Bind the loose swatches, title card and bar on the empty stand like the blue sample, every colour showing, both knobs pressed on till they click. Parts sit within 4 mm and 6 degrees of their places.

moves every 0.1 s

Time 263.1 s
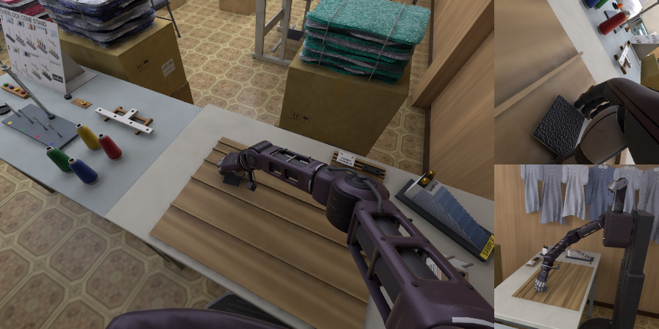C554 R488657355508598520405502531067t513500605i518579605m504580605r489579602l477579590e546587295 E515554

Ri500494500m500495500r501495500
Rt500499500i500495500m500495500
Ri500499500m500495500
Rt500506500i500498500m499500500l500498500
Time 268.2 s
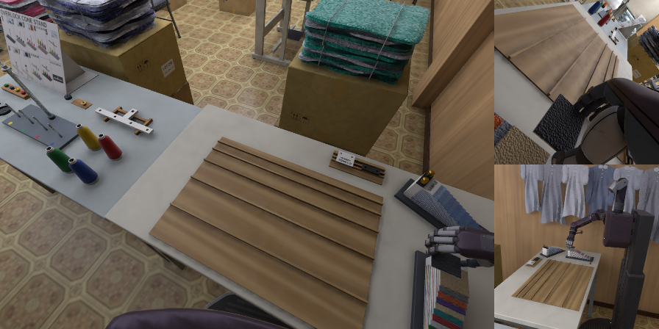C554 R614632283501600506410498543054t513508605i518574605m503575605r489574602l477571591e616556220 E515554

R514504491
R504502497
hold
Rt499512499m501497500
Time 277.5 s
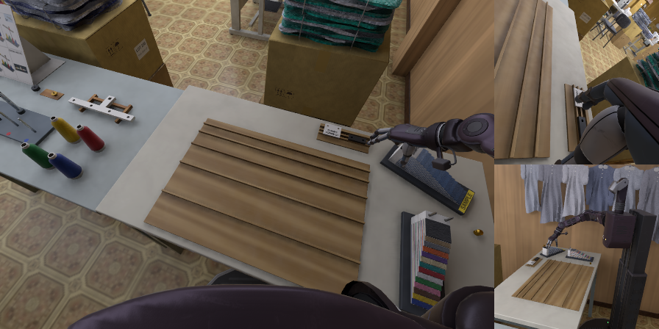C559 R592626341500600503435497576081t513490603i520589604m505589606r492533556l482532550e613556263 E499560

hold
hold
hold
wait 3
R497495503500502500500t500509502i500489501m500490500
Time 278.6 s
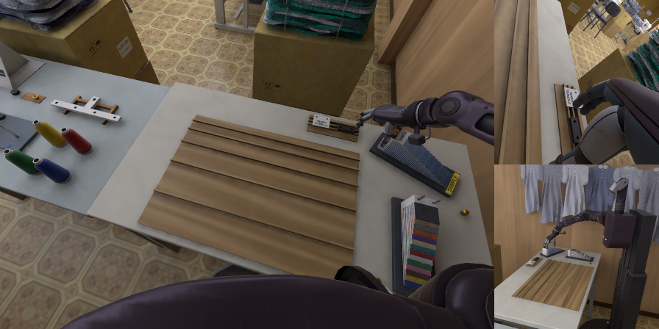C559 R586624350500600503443498582068t513499605i520579606m505578606r492533556l482532550e610556271 E497560

R484505529500520500500t500501500m500499499r500500499
R483507529500521500500t500506500i500496500m500496499r500500498l500500498
R484508529500521500500t500501500i499500500m500499500r500500499l500500499
R484510529500520500500t500506500i500498500m500497500r500501499l500501499
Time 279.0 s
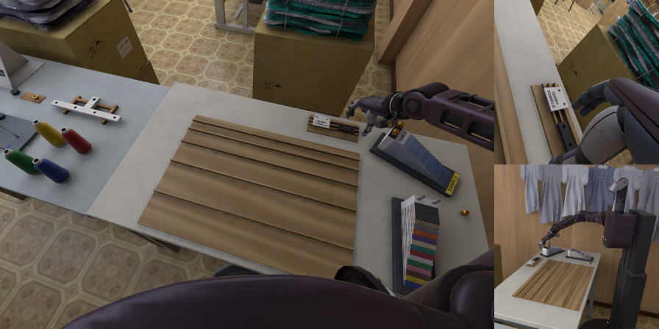C560 R580627362501600502468499595061t513503605i520576606m505576605r492533555l482532549e606558281 E497560

R484511529500520500500t499498500i500502500m501502501r500500501l500500501
R484514529500521500500m501502500r500500501
R485516528500521500500m500502500
R485519528500521500500e470515530
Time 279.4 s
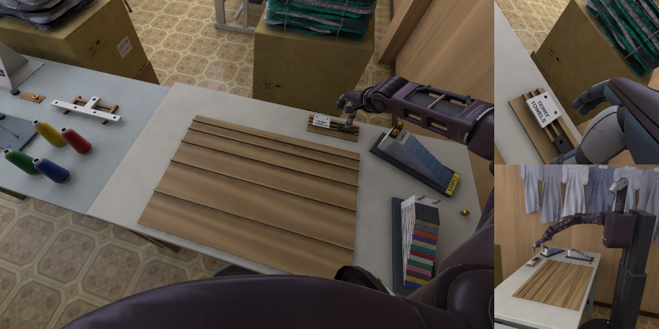C560 R574632373500600501495499600064t512502605i520578606m506577605r492533555l482532550e597563291 E497560

R484522529500521500500
R484529528499520500500
R485536526499519500500
R490536518500514500500
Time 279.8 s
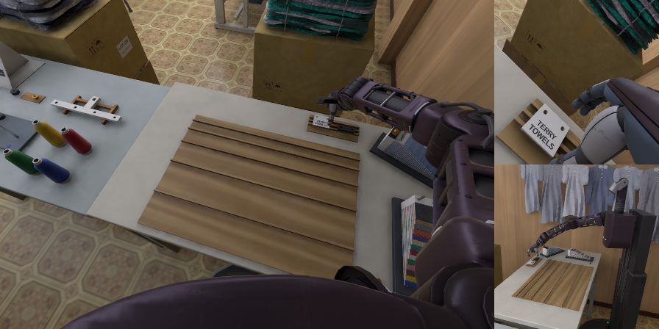C560 R568643385500600499522501598064t512501605i520578606m505577605r492534555l482532550e581571303 E497560

R494531509501508499500
R498518502
R499507499
hold
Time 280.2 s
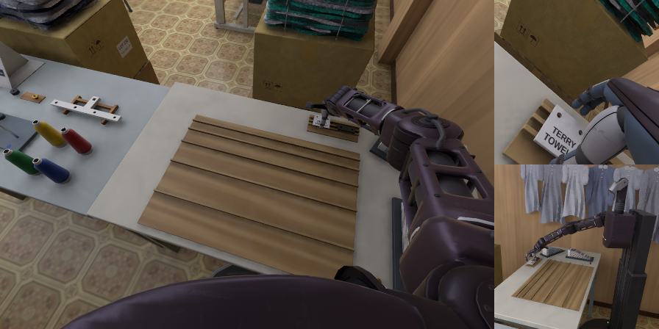C560 R567652387500600500529500596064t512501605i520578606m505577605r492534555l482532550e572577306 E497560

hold
hold
R500504499
R500508499
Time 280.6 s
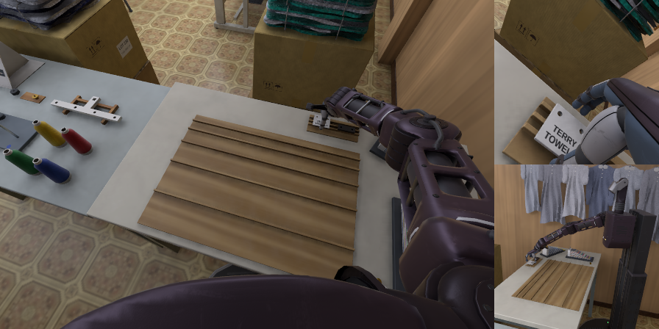C560 R567653387500600500529500596064t512501605i520578606m505577605r492534555l482532550e572577306 E497560

R500508500
R499505500500501501500
hold
R499500499500500500500
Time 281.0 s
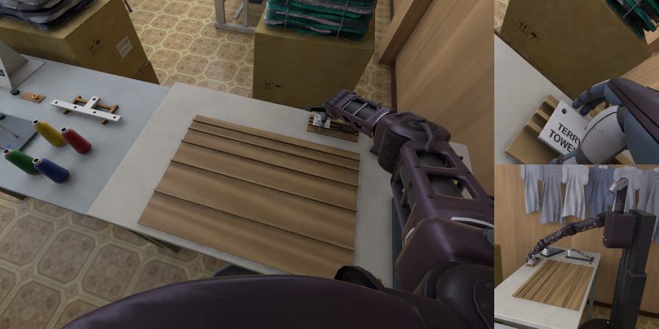C560 R567655388500600500529500596064t512501605i520578606m505577605r492534555l482532550e570579306 E497560

hold
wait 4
R499498498
hold
hold
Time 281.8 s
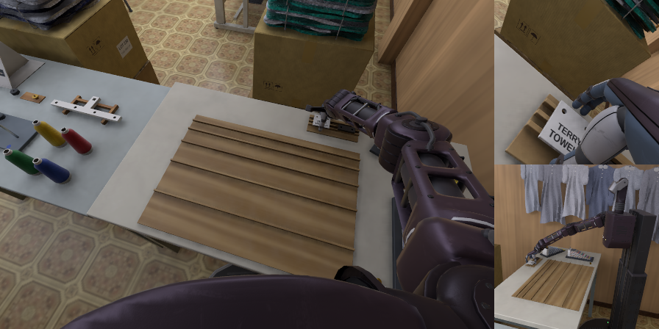C560 R567655387500600500529500596064t512501605i520578606m505577605r492534555l482532550e570579306 E497560

hold
R499500499t500504500i500495500m500495500
Rt500510500i500490500
R499500499m500495500
Rt500502500i500497500m500495500
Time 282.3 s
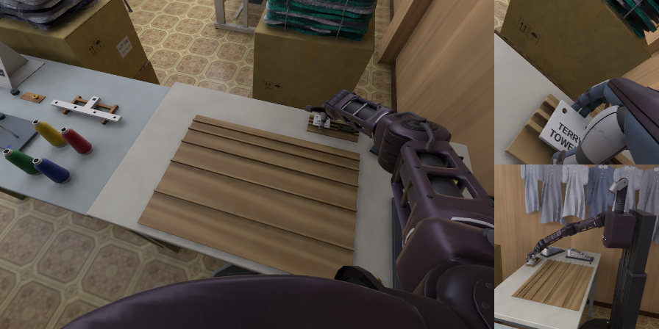C560 R567655387500600500529500596051t512508605i520570606m505572605r492534555l482532550e570579306 E497560

Rt500496500i500501500m500495500
Rt501502500i500498500m500499500
Rt501508499i500496499m500498499r500500498l501500498
hold
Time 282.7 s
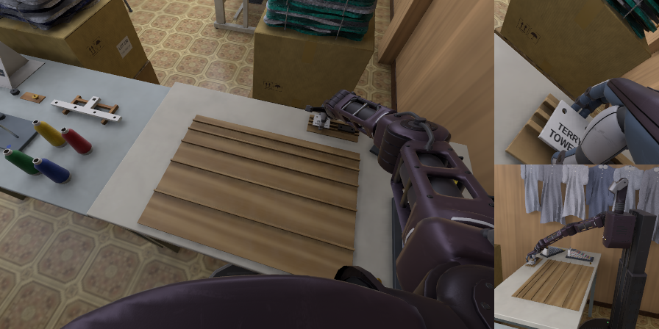C560 R567655387500600500529500596049t513508605i520569605m505570605r492534555l482532549e570579306 E497560

Rt500508499i499495499m500496499r500500497
Rt500508500i499493500m500494500l501500498
Rt500509500r500500498
R500494498r500500498l500500498
R501484496i500495500m500496499r500500498l500500498
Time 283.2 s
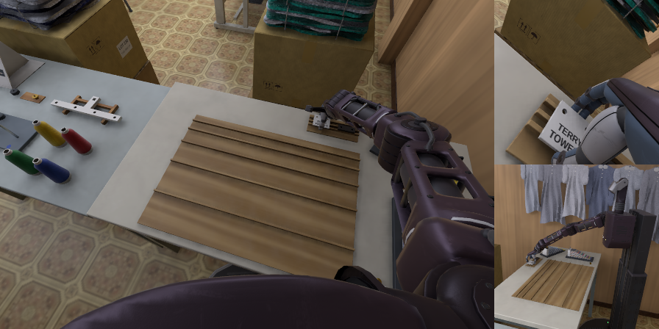C560 R567654387500600500529500596048t512508605i520568605m505568605r492533552l483532547e570579306 E497560

R507474487
R514468475r500500498l500500498e547474481
R521469464
R525473457
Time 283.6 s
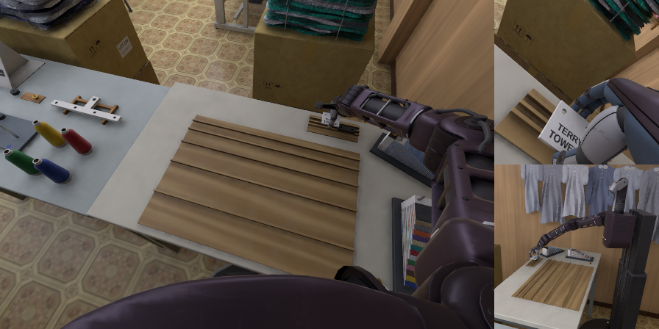C560 R572644379500600501529500596048t512508605i520568606m505569605r492533549l482533545e586570299 E497560

R527478454r500501499l500501499
R528482453
R528485452
R528487452r499501499l500501499
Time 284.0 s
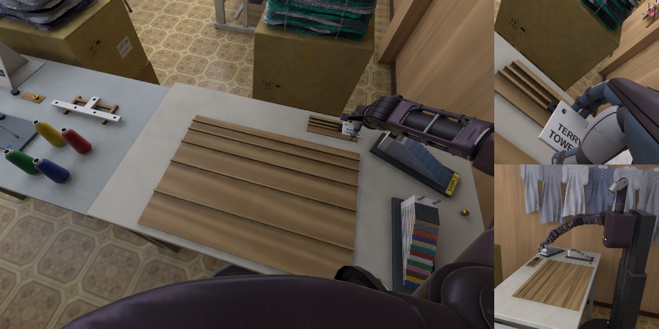C560 R583637361500600501529499596048t512508605i520568606m505569605r492534549l482533544e603564283 E497560

R528489452
R529490452
R529491451
R529492451r500501499l500501500
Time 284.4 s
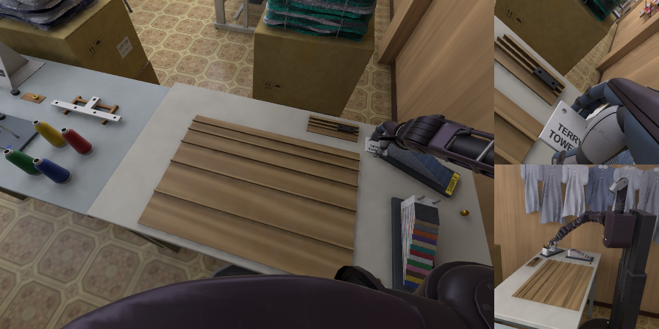C560 R595633343500600501529500596048t512508605i520568606m505569605r491535548l482534543e612557265 E497560

R529493451
R528495452
R529496452
R529497452e503481458
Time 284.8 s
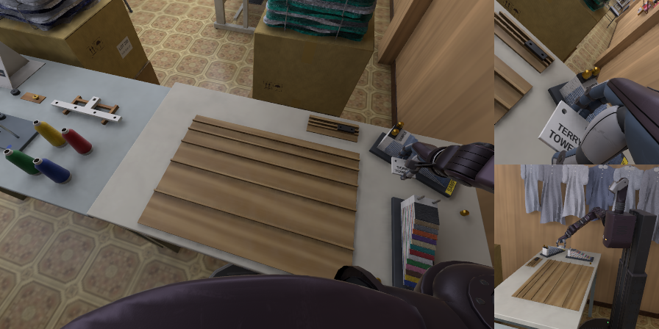C559 R607630324500600500529500596048t512508605i520568606m505569605r491536547l482535543e616548248 E497560

R529498452e500483460
R528500453500501500500e498484462
R525502459e497487471
R518506469e497493481
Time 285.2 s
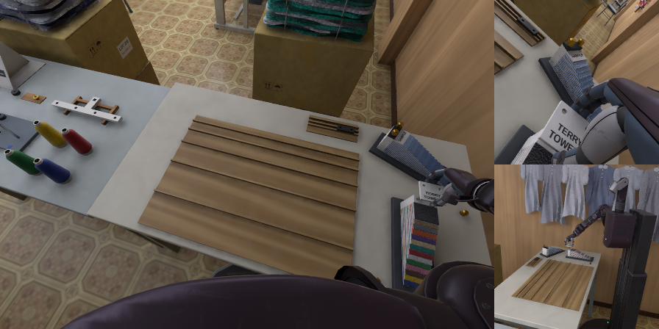C559 R618631306500600501530499595048t512508605i520568606m505569605r491536547l482535543e616543233 E497560

R511506481499500501500e498497489
Re499500496
R500500499499500500500
hold
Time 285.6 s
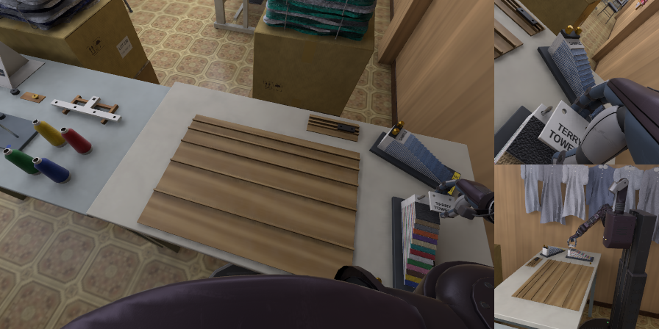C559 R621631301499600500530501595048t512508605i520568606m505569605r491536547l482535543e615541230 E497560

hold
hold
R499500500
R497500501
R492501504500501499500
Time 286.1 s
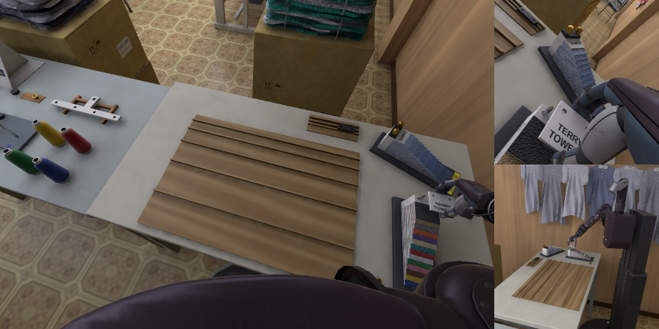C559 R620631301499600499530501595048t512508605i520568606m505569605r491536547l482535543e615541230 E497560

R490501505500501498500
R492502504
R495504502
R498505501
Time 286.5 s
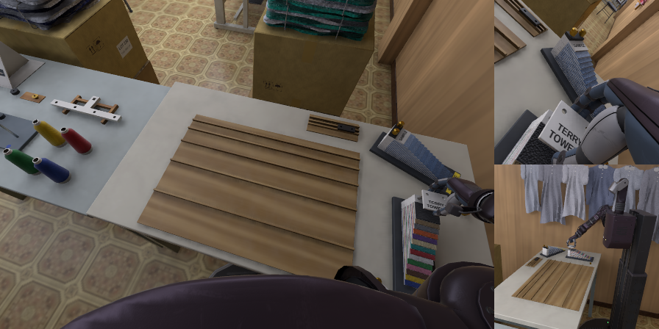C559 R618633302501600499530500595048t512508605i520568606m505569605r491536547l482535543e615543231 E497560

R499506500
R499506500
R498505500
hold
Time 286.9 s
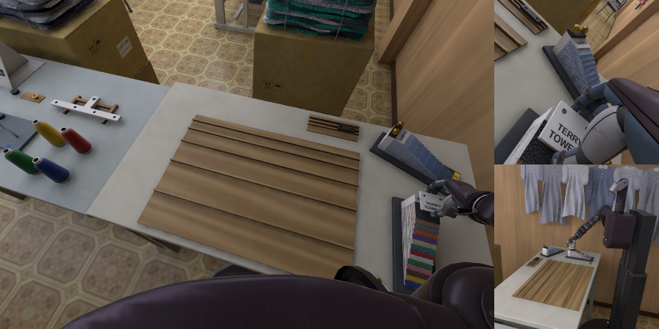C559 R618635302501600500530500595048t512508605i520568606m505569605r491536547l482535543e616544232 E497560

R499501500
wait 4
R499500501
hold
R499500501
R499500501
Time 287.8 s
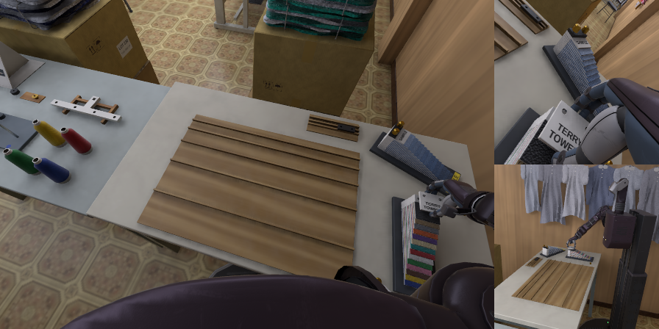C559 R618635303501600499530500595048t512508605i520568606m505568605r491536547l482535543e616544232 E497560

hold
hold
R499502500
R499504500
R499507501
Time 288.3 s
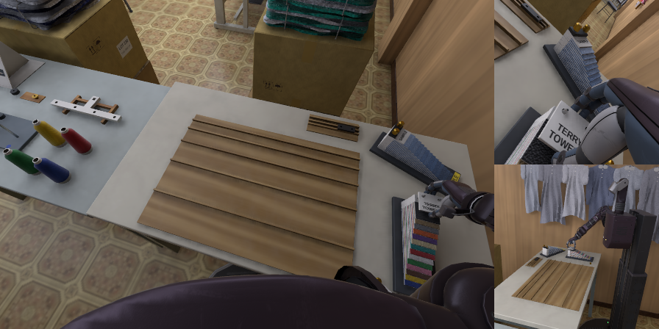C559 R618636303501600499530500595048t512508605i520568606m505568605r491536547l482535543e616545233 E497560

R499508501
R499505501
hold
hold
Rt501508500i500496500m500497500
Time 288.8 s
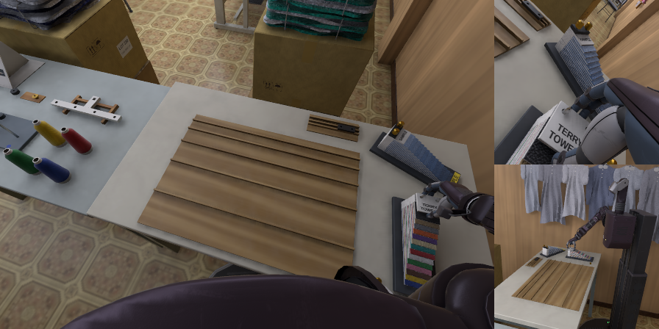C559 R618638303501600499531500595048t512507605i520568606m505568605r491536547l482535543e616546234 E497560

Rt500503500i500499500m500499500
R499499500t500499500i500501500m500501500
R499497500t500497500i500503500m500503500
R499490502t500495500i500505500m500505500
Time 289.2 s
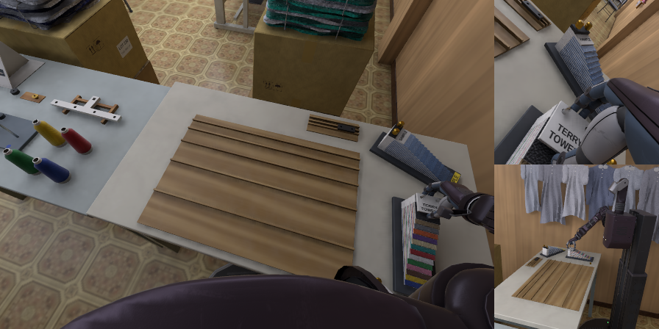C559 R618637303501600499531500595052t512506605i520569606m505570605r491536547l482535543e616546233 E497560

R497482506t500493500i500508500m500507500r500500503l501498502
R491477519t500496500i500506500r500499503l500499502
R485477534t501499500r500500504l500498505
R479482548r500500503
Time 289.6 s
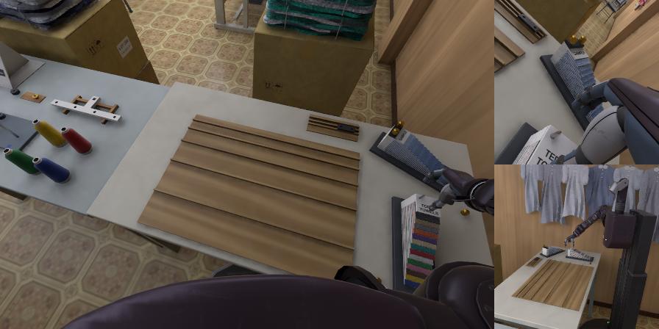C559 R615630310501600500531500595064t512500605i520577606m505576605r492535550l482534545e616544236 E497560

R477488555r500500503l500500502
R476493556t500501500l501500501
R476496556r500500502l501500501
R476498557501499500500l501499502
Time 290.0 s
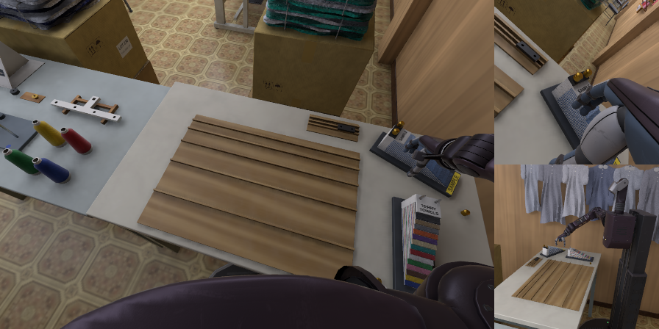C559 R606626331501600499531501595063t513501605i520577606m505577605r492535553l482533548e616550252 E497560

R476500557e489516550
R476503557r500499501l500500501e484514553
R476505556e480514552
R476509555
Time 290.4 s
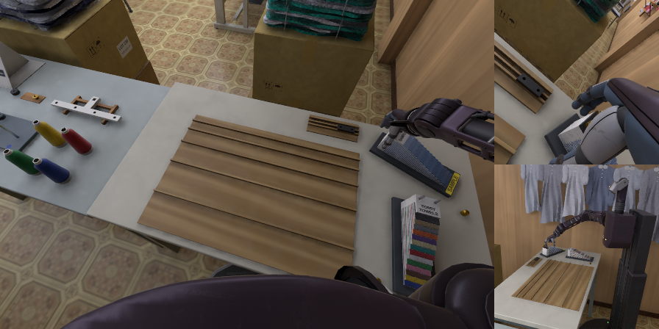C560 R597628353500600499530501596063t513502605i520577606m505577605r492534555l482533550e610557272 E497560

R477512553501500500500r500499501
R478518552
R480525547
R485534533
